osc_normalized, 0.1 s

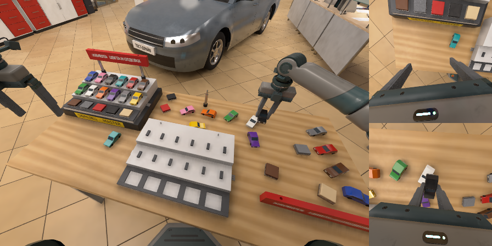R 639 -388 91, 1 -1 -100, -35 -94 1, 37. L 505 520 239, 0 0 -100, 0 -100 0, 128. Base. Head 0 48. Camera 134 1 596, 67 0 -75, 0 -100 0

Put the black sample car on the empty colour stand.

[-0.052, 0.167, 0.033, 0.000, 0.001, 0.010, 1.00, 0.000, 0.000, 0.000, 0.000, 0.000, 0.000, -1.00, 0.000, 0.000, 0.000, 0.000, 0.000]
